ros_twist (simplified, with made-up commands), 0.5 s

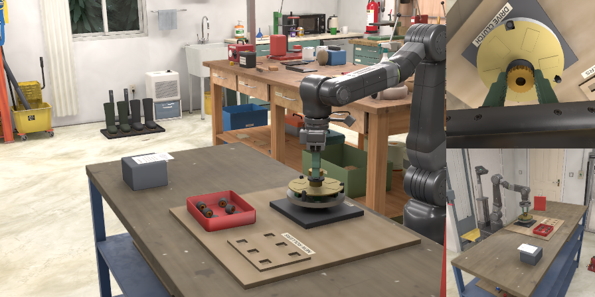R 466 23 1214, 0 0 -100, 53 85 0, 39. Base. Camera 1196 1336 1705, -32 -91 -27, -94 34 -3

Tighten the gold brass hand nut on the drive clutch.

twist: {linear: {x: 0.000, y: 0.000, z: 0.001}, angular: {x: 0.00, y: 0.00, z: -2.06}}
gripper: {position: 0.029}
cmd_vel: {linear: {x: 0.000, y: 0.000}, angular: {z: 0.000}}
